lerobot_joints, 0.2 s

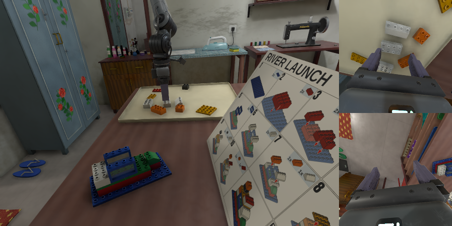R joints -22 4 -15 119 -15 -97 31, 280 -146 212, 0 0 -100, 0 100 0, 94. L joints -50 38 -1 101 -30 -40 -54, 76 398 62, 0 0 -100, 96 -27 0, 75. Torso joints 663. Base. Camera 809 172 351, -85 28 -45, 35 93 -9
{"right_j1.pos": -22.2, "right_j2.pos": 4.4, "right_j3.pos": -15.4, "right_j4.pos": 119.0, "right_j5.pos": -15.4, "right_j6.pos": -96.6, "right_j7.pos": 31.2, "right_grip.pos": 100, "left_j1.pos": -50.3, "left_j2.pos": 38.0, "left_j3.pos": -1.0, "left_j4.pos": 100.5, "left_j5.pos": -29.9, "left_j6.pos": -39.5, "left_j7.pos": -54.1, "left_grip.pos": 80, "t1.pos": 662.8, "forward.pos": 0.0, "left.pos": 0.0, "turn_left.pos": 0.0}

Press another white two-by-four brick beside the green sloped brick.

{"right_j1.pos": -22.2, "right_j2.pos": 4.5, "right_j3.pos": -15.4, "right_j4.pos": 118.9, "right_j5.pos": -15.4, "right_j6.pos": -96.6, "right_j7.pos": 31.3, "right_grip.pos": 100, "left_j1.pos": -50.7, "left_j2.pos": 38.2, "left_j3.pos": -1.6, "left_j4.pos": 98.2, "left_j5.pos": -28.0, "left_j6.pos": -37.3, "left_j7.pos": -56.1, "left_grip.pos": 80, "t1.pos": 662.9, "forward.pos": 0.1, "left.pos": 0.0, "turn_left.pos": 0.0}
